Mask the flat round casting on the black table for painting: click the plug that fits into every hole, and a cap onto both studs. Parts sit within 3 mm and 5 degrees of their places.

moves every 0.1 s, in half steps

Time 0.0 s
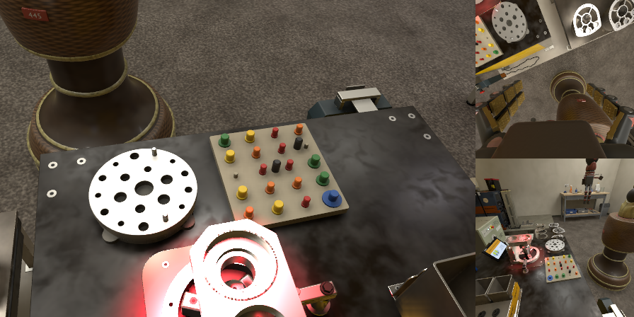C550 R426555402500600500400500509132e399441492

R497496503
B501503500
R498496501 B505511500
B510522500
B514534500
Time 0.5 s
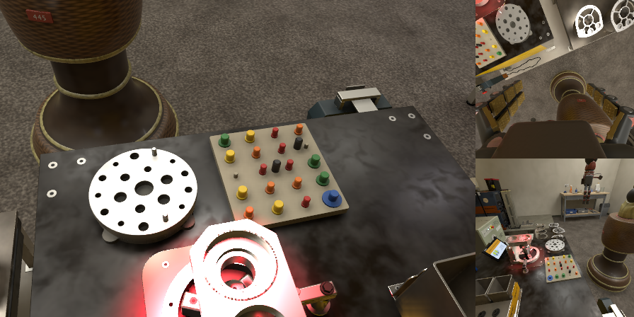C550 R431555399500600500400500509132e403441489

B518544500
B522553500
B525559500
B527563500
B527564500
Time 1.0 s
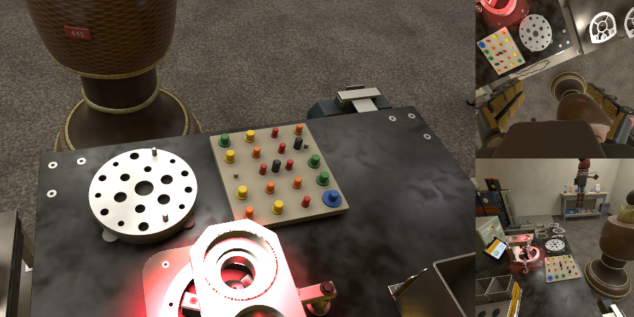C550 R459555384500600500400500509132e429441476

B527564500
B526561500
B523555500
B520548500
B516539500
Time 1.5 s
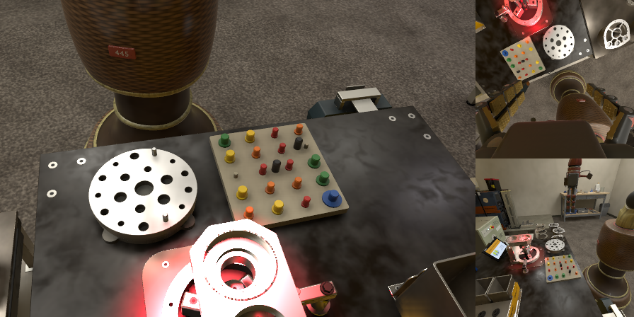C550 R485555370500600500400500509132e456441461

B512528500
B507516500
hold
hold
hold
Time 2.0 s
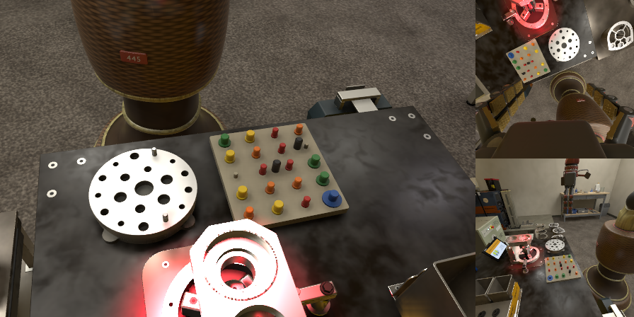C550 R490555367500600500400500509132e464441457

hold
hold
R503506497500498500460
R503514495500496500460
R513534484500494500460
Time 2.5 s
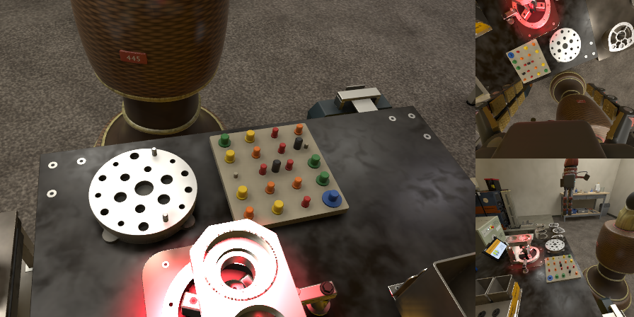C550 R491558366500600501400500507131e464442455

R522550474500492500500
R528564468500490500460
R531564466499488498460
R530562467499488498460
R528560466497488500460
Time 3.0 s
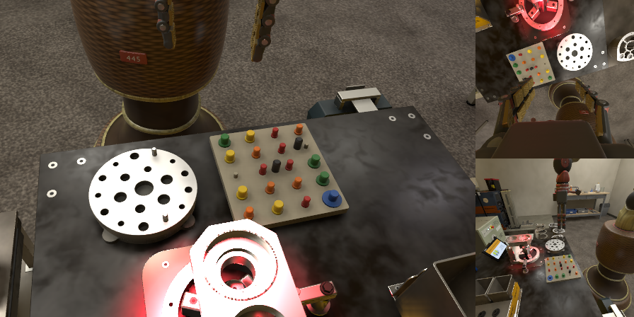C550 R499574357499600501400499498092e470447441

R528562466497488500460
R531564466499488498460
R531564466497490497460
R528564466497490497460
R528562466497488500460
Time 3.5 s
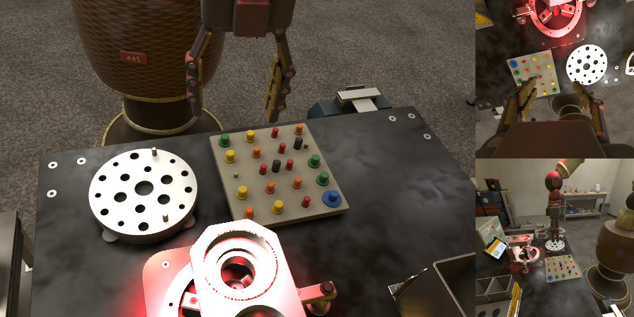C550 R507591347500600501401500489080e477457426

R528562466497488500460
R531562466499488498460
R530562467499490498460
R528562466499488498466
R527562470497488500500
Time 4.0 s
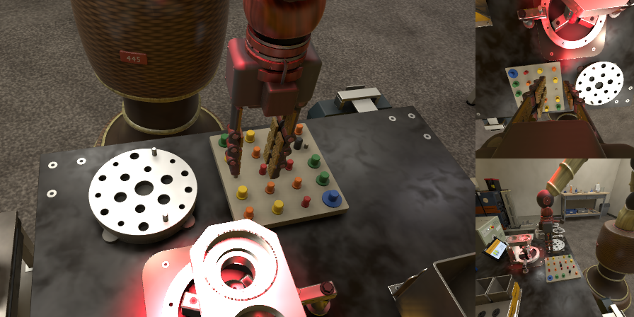C550 R515607338499600501402500478035e485469412

R521556475497490500500
R516546484497492497500
R506526492
R502510499499498498500
R500500500
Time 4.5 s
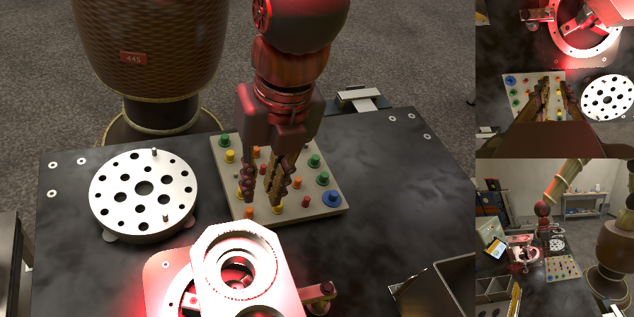C550 R517616335500600501404500474024e488476406

hold
hold
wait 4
R497494503
R498492504
hold
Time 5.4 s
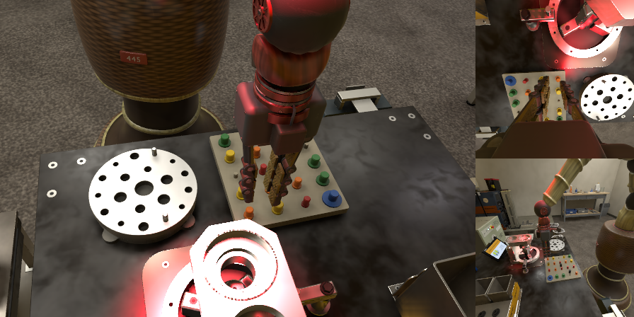C550 R517616335500600500404500474024e488476406

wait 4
R497496503
hold
hold
R496504501
R493514501
R488524502
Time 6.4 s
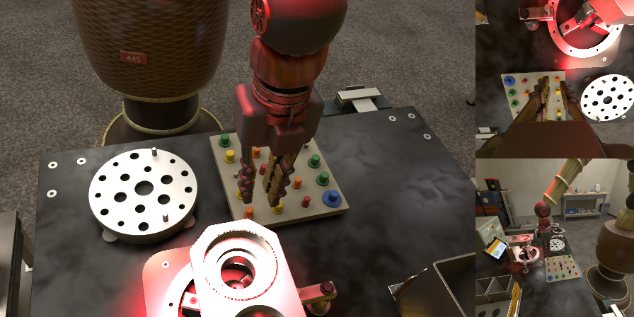C550 R517618335500600500404500474024e488477405

R486526502
R487528503
R491528502
R494520502
R496510501
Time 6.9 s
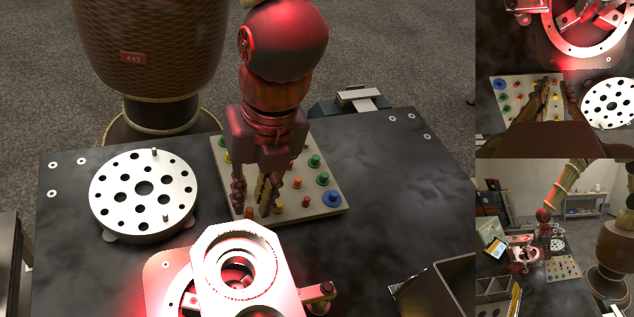C550 R515625335500600501404500473024e488481402

R498506501
R500510503
R498512501
R498510501497500500476
hold
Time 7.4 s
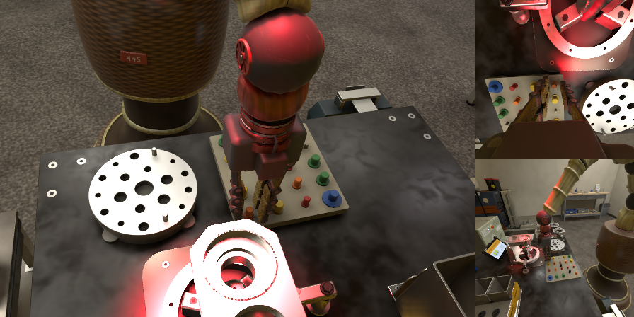C550 R515628334500600500404500474024e489483401

R498500504500500500500
R498498501
hold
hold
hold
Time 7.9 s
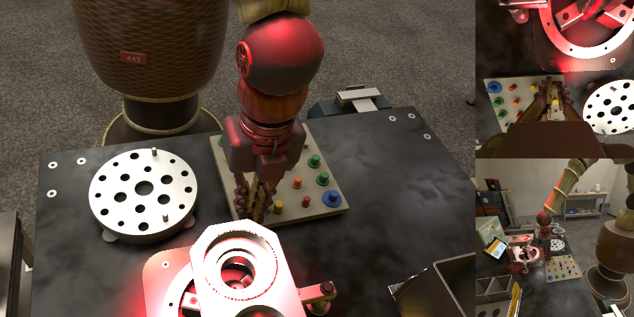C550 R515629335500600500404500474009e489483401

hold
hold
R498476501
R497456503
R493434504
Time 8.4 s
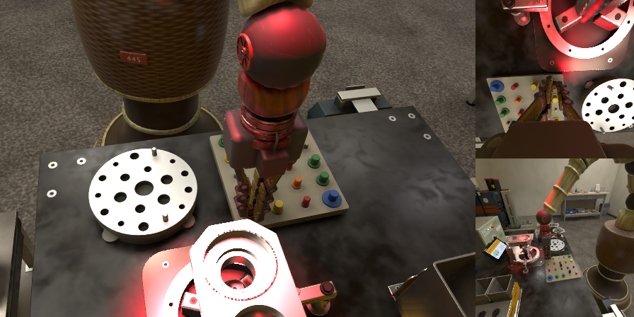C550 R515625334500600500404500474009e488481402

R480430507
R454442507
R426466515
R405486520
R395492521
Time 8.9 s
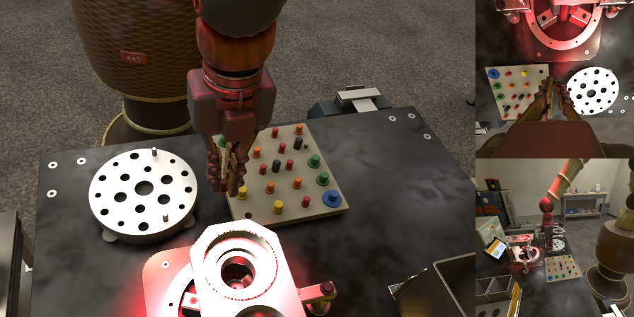C550 R501615337500600500404500474009e479472408

R390494522
R390496522
R392496521
R392498521
R395500521
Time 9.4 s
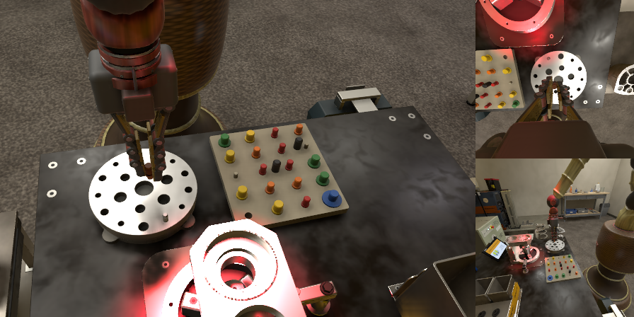C550 R474614342501600500404501474009e466467411

R402502520
R422504516
R444508511
R468506506
R485502504
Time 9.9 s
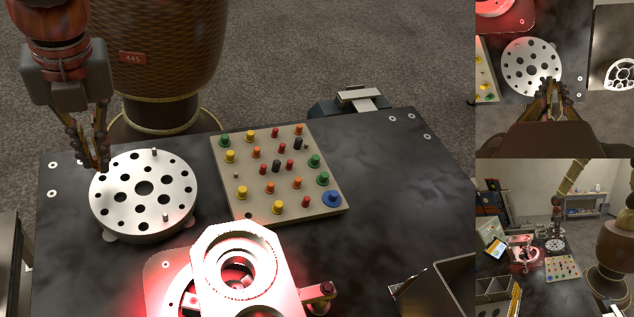C550 R457616346500600500404500474009e457467412

hold
hold
hold
R498498501
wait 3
R500504503
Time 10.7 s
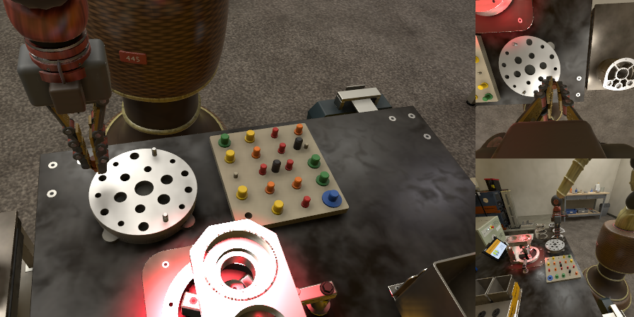C550 R456617346500600500404500474009e457467412

R502514506
R502522506
R502524506
R501522504
R500516503
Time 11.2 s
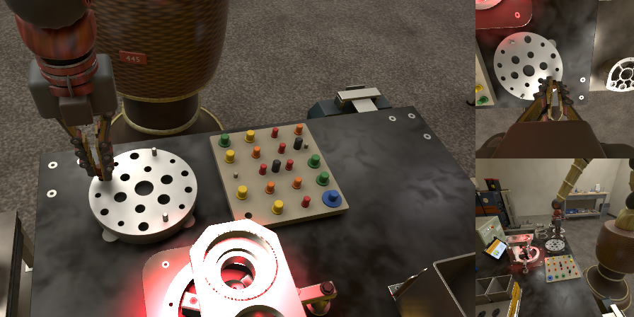C550 R457623347500600500404500474009e457470409

R498510501
R497508503
R497510503
R498510501
R498508501
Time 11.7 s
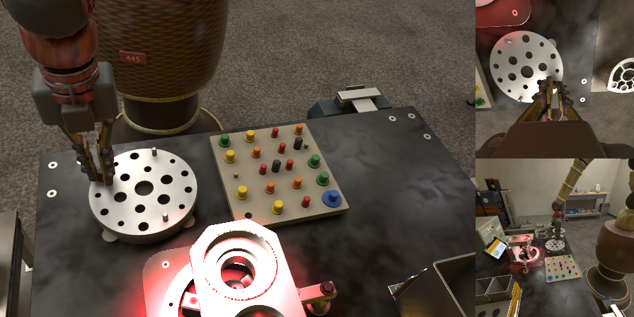C550 R457625347500600500404500474009e457472408

R498508501
hold
R498506501
R498500501
R498494501
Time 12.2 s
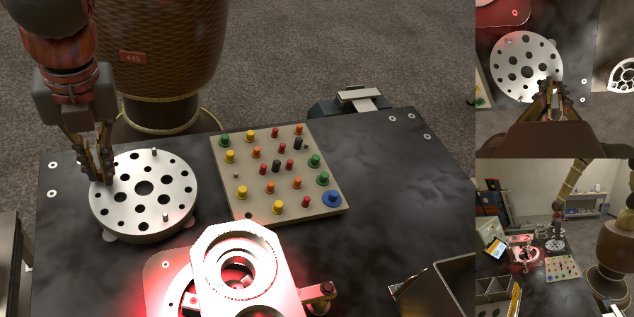C550 R457625347500600500404500474009e457472407

R498492501
hold
hold
R498492501500500500510
R498494501500500500508
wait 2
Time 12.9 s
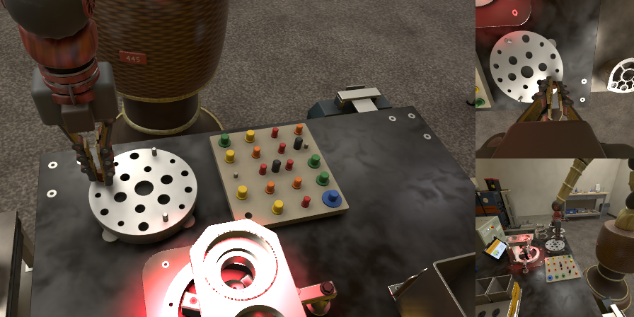C550 R457625347500600500404500473009e457472408

hold
hold
hold
hold
hold
R498486504
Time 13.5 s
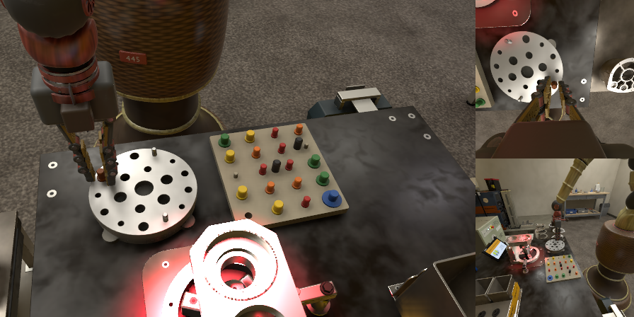C550 R457625347500600500404500473017e457471408

R501474504499500498507
R508466506
R522468513500500500500
R550476526
R579488538
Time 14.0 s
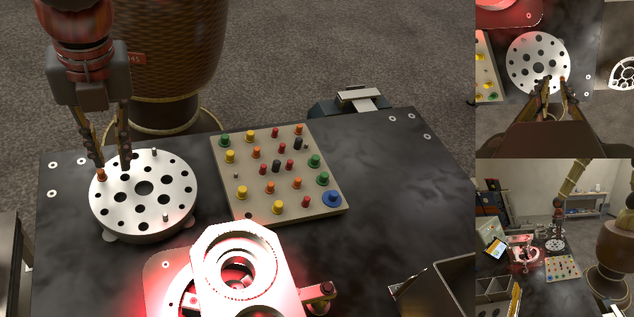C550 R464619350500600500404500474024e460467413

R600494547
R603498551
R605496553
R605498553
R605496550
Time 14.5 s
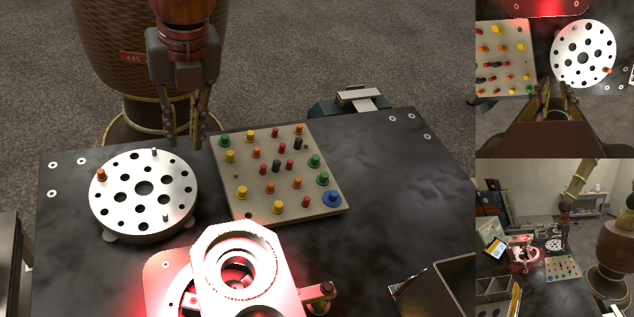C550 R491618362499600500404499474024e473464419

R606498552
R606498552
R605498553
R601502551
R592508548
